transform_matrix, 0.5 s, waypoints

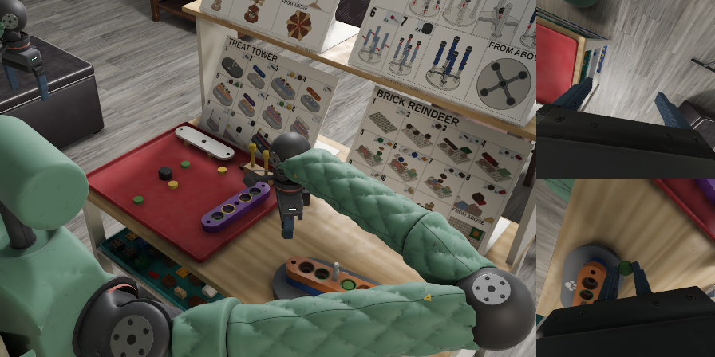R 516 -255 107, 0 0 -100, 80 61 0, 24. L 517 552 226, 0 0 -100, 0 100 0, 110. Camera -339 -710 989, 68 40 -61, 52 -86 1
right matrix: -0.605 0.796 0.003 0.516 0.796 0.605 0.005 -0.255 0.002 0.005 -1.000 0.107; gripper: 0.024
left matrix: -1.000 0.000 -0.002 0.517 0.000 1.000 0.000 0.552 0.002 0.000 -1.000 0.226; gripper: 0.110

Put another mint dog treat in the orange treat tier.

right matrix: -0.601 0.799 -0.001 0.470 0.799 0.601 -0.003 -0.359 -0.002 -0.002 -1.000 0.116; gripper: 0.018
left matrix: -1.000 0.000 -0.002 0.516 0.000 1.000 0.002 0.551 0.002 0.002 -1.000 0.227
